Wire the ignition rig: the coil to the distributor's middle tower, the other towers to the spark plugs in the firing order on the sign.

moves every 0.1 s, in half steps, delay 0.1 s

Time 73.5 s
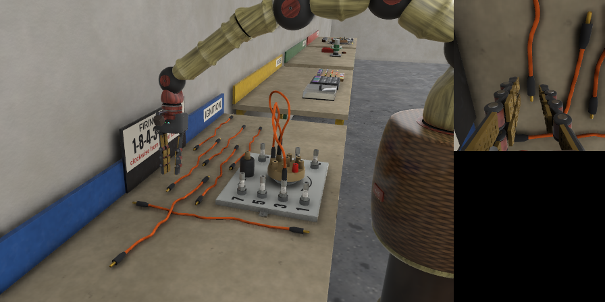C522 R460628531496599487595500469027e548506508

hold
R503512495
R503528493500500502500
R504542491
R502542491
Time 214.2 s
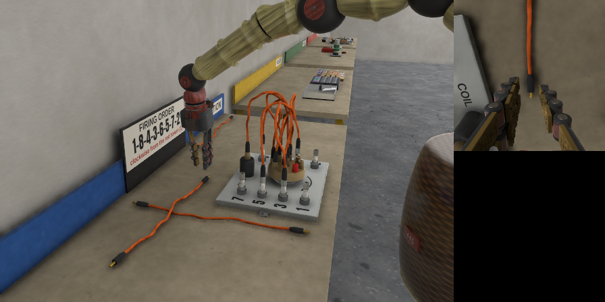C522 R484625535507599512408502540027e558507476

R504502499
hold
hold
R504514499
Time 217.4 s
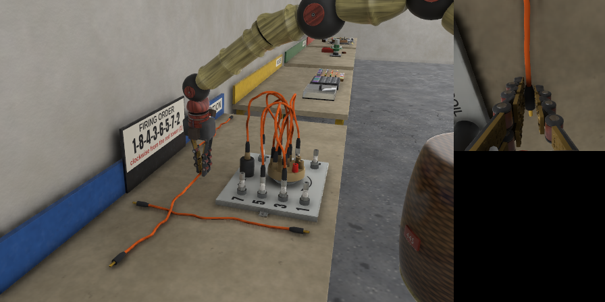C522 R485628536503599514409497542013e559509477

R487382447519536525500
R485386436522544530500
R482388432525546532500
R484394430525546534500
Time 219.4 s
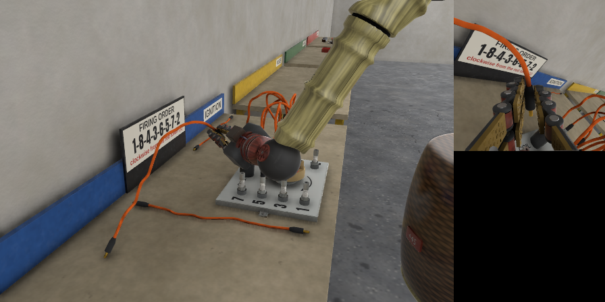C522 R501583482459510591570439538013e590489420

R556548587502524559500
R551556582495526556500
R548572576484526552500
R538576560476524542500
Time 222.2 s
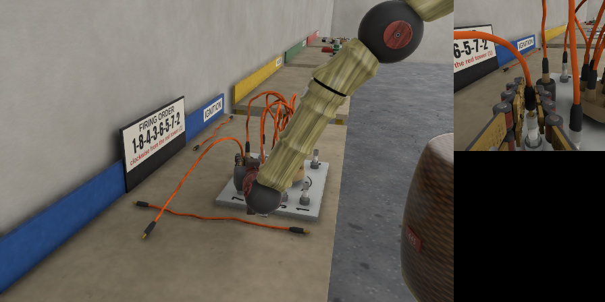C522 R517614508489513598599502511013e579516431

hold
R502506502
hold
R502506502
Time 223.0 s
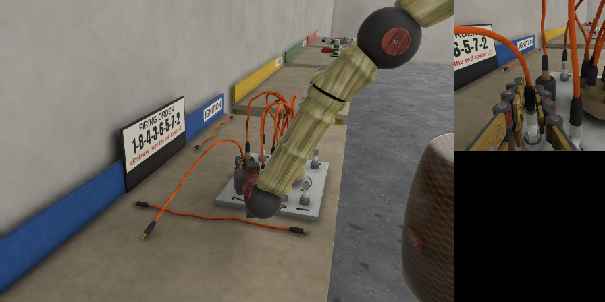C522 R517616508488512599599502511013e578519431

R503518504
R501520504
R501522504
hold
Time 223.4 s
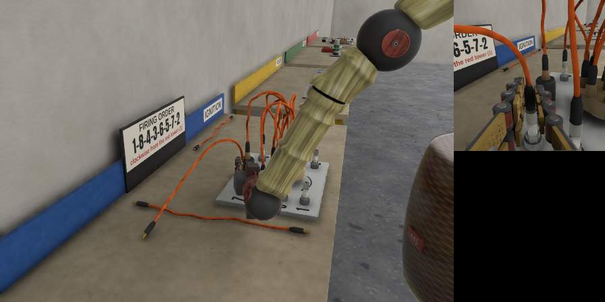C522 R517616508489511599599502511013e577520431

R503524504
hold
R502526502
R502526502
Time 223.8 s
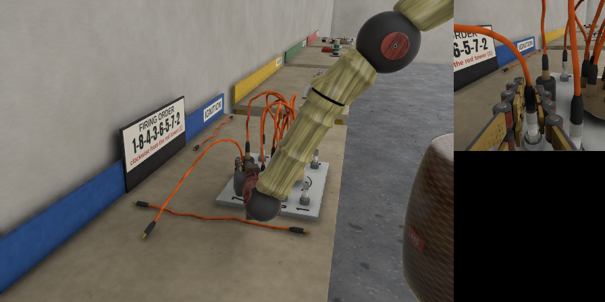C522 R517617508489510599599503511013e577521432

R502528502
hold
hold
R502524502
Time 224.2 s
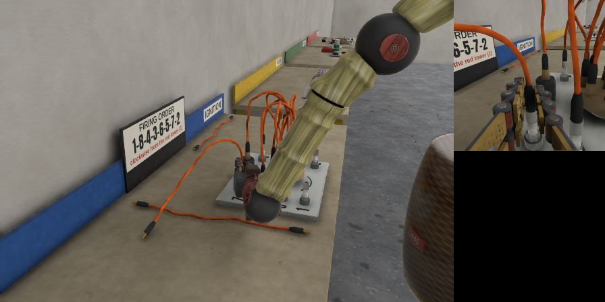C522 R517617508489510599599503511013e576521432

R502512502492498500500
R502498500
R502496500
hold
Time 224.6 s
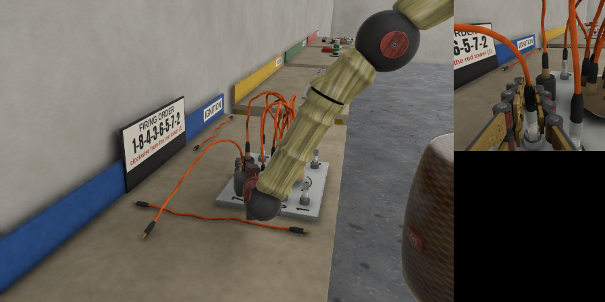C522 R517617508488512599599502511013e577520431

hold
R502510502498500502500
R503524504499498504500
R503526504497490505500
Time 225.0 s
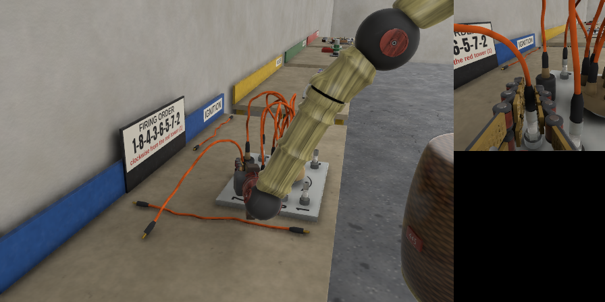C522 R517617508488511599599504511013e577520432

R503526505492482502500
R501524506487494498500
R499524504489512498500
R498524502492522500500
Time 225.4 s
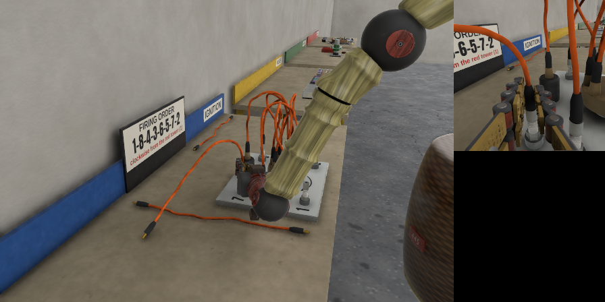C522 R517618508484512598599504515013e579520432

R498524502496518499500
R502524502496502501500
R504524501496484501500
R505522503494476499500
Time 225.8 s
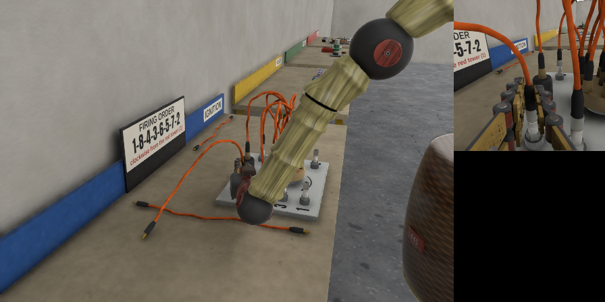C522 R517618508491508599600505508013e575523432

R505522503491480498500
R503522504489494498500
R500518502490508500500
R500506500492508500500
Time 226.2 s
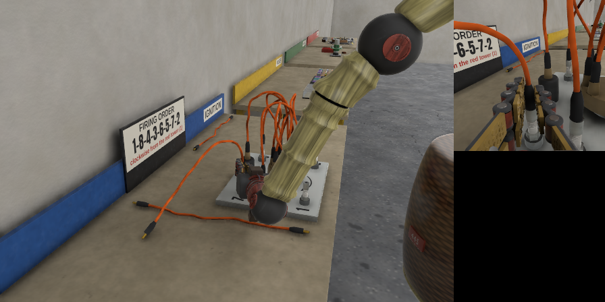C522 R517618508487509599599504513013e577522432

R500494500
R502492500
hold
R502492500500500502500
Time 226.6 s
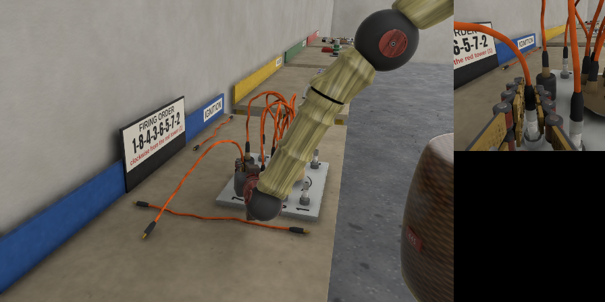C522 R517618508488512598599503512013e578519431

hold
hold
R502492498500500502514
hold
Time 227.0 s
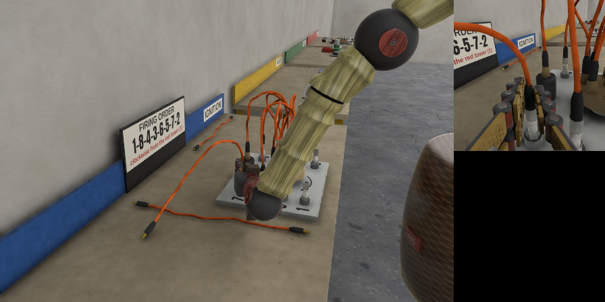C522 R517618508488512598599504512013e578519431

hold
hold
hold
R504500499
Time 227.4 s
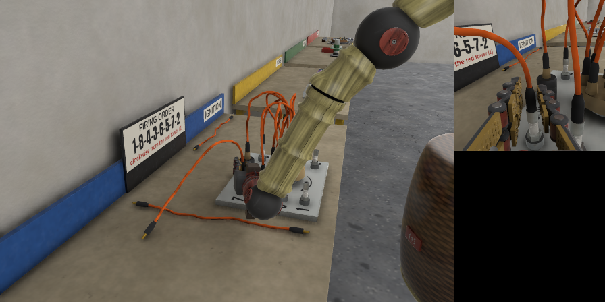C522 R517617508488512599599504512025e578519431

hold
hold
hold
hold
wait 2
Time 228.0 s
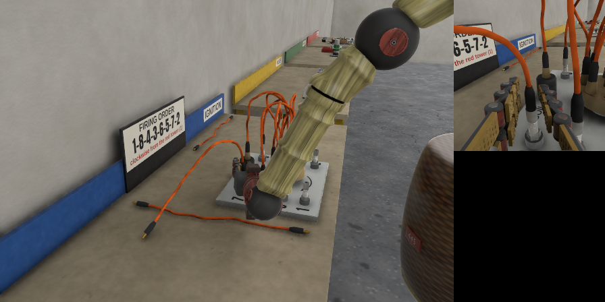C522 R517617508488512599599504512027e578519431

R504498499
hold
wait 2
R504486481
R506476458
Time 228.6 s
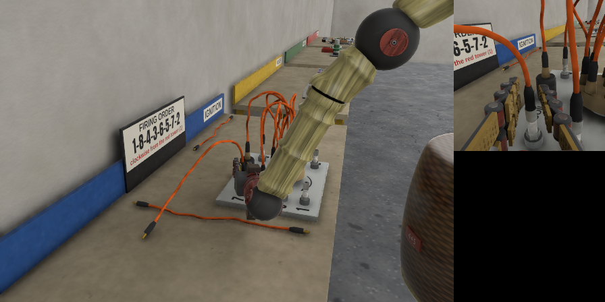C522 R517617508488512599599504512027e578519431

R509466431494504501500
R516466417487508498500
R519476423473516497500
R524496438458524496500
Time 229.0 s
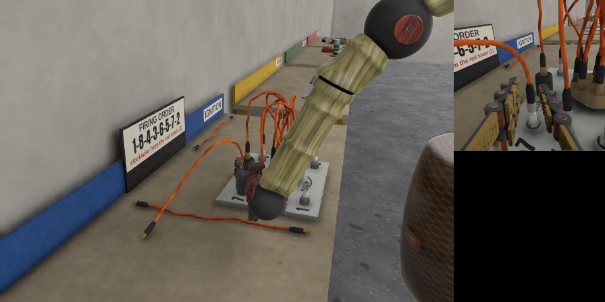C522 R518612496490516598599505510027e580511424

R514506448451530498500
R499508453447532500500
R474504452450534506500
R453498446451536510500
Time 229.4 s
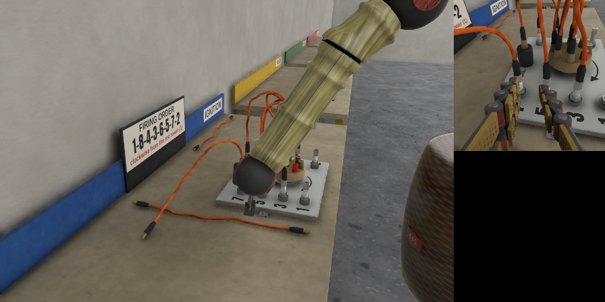C522 R520613482510550586599503487027e580497422

R433494442453538511500
R415488442456538515500
R405488442458540516500
R399486445459540518500
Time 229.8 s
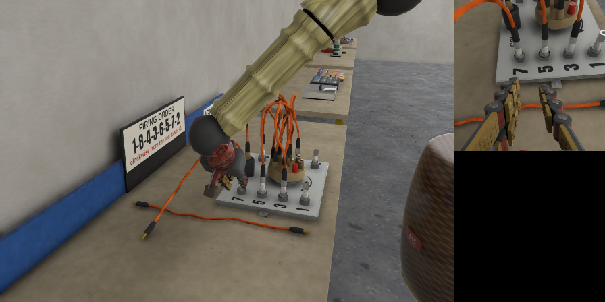C522 R508612472522572565593504464027e573495423

R394488450461542520500
R389490457465544521500
R385494468470548522500
R385498478474548524500
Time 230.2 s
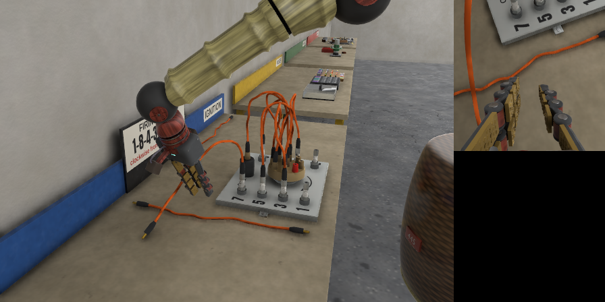C522 R485610461527589537577503437027e560500428

R392502489480548522500
R397506496484546520500
R418520500487540517500
R446542505491530514500
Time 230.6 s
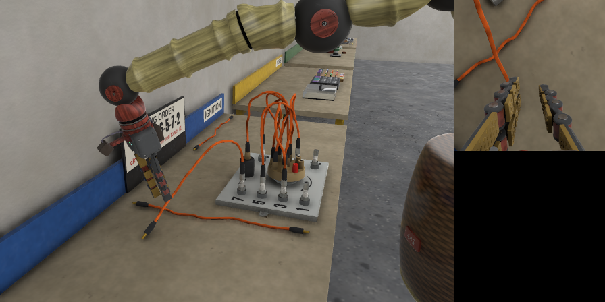C522 R462611458523596515552501414027e547513434

R476548505496518509500
R497540505
R505522503
Re482478502
